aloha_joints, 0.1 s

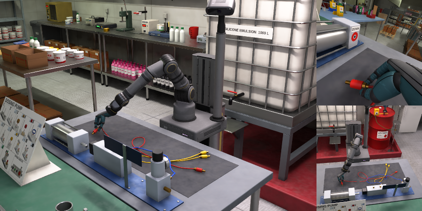R joints -16 33 -39 107 -27 11 107, 551 -198 913, 47 9 -88, 13 -99 -4, 1, tips 12 29 104, 13 49 105, 6 38 54. Torso joints 528. Base. Camera 1543 1315 1696, -65 -68 -34, -72 70 -2
[-0.288, 0.570, -0.684, 1.872, -0.478, 0.196, 1.865, 0.02, 0.012, 0.029, 0.104, 0.013, 0.049, 0.105, 0.006, 0.038, 0.054, 0.528, 0.000, 0.000, 0.000]

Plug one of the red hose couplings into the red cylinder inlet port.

[-0.177, 0.570, -0.650, 1.818, -0.456, 0.169, 1.826, 0.00, 0.014, 0.047, 0.097, 0.016, 0.032, 0.098, 0.006, 0.038, 0.053, 0.528, 0.000, 0.000, 0.000]
